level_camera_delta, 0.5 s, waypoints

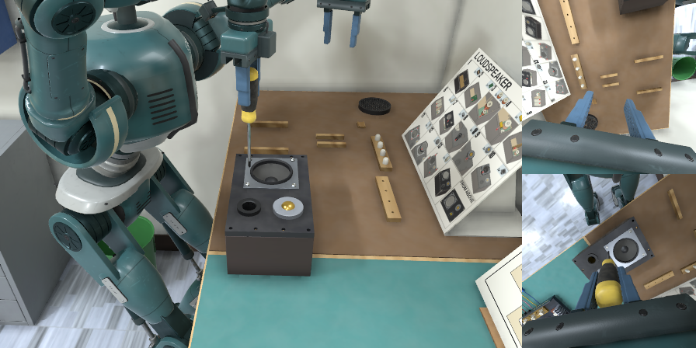R -21 342 742, 0 100 1, 39 -1 92, 29. L 187 346 1053, 1 100 -1, -90 1 43, 52. Base. Camera 656, 0 57 82, 100 0 0

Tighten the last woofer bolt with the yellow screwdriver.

R524504523500393499471 L500501500 B500500500
